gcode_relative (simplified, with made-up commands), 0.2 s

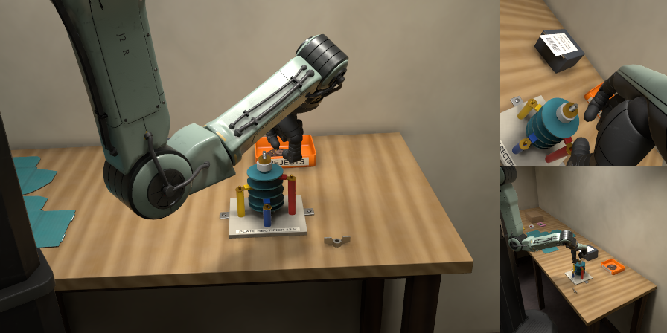R 452 169 1010, 7 4 -100, 14 99 5, 15, tips 22 32 129, 23 80 131, 8 52 90, -13 48 79. Base. Camera -135 -673 1528, 46 76 -47, 84 -54 -5

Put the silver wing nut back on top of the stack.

G91 G1 X10.1 Y-35.1 Z-23.4 A0.3 B0.9 C0.9 S13.4
M100 (index) 0.3 -1.1 -0.5
